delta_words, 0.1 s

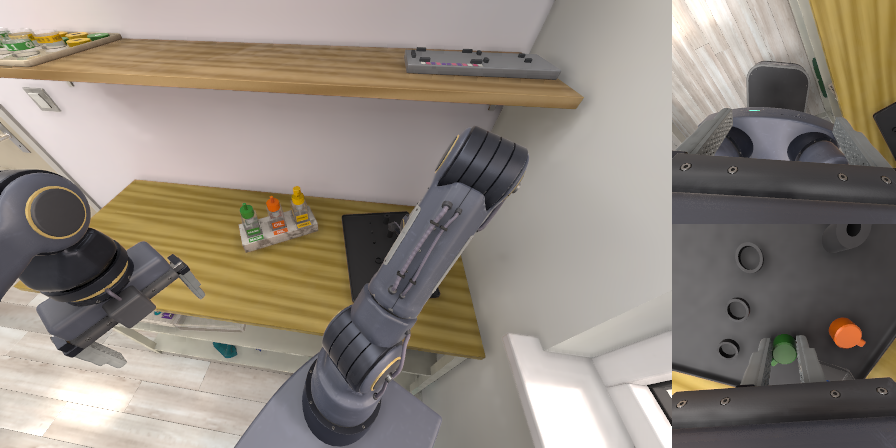R 211 703 424, 0 100 0, 87 0 49, 26. L -258 361 138, 0 100 0, 59 0 81, 110. Base. Head -54 47. Camera 730, 0 74 68, 100 0 0

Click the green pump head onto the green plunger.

R up 13 away 1 tipaway 0 close 5 L tipaway 0 B500500500 E501500
